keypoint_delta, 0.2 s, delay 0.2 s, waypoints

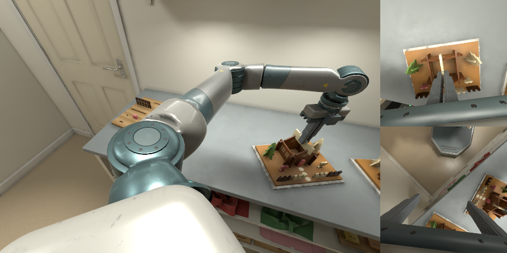R 517 304 87, 0 100 0, -36 0 93, 128. L 459 473 422, 0 100 0, 99 0 10, 5. Base. Head 69 43. Camera 604, 0 68 73, 100 0 0

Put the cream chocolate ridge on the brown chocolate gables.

R500500499501500501501500501 L500502501580499508420499489 B500500500
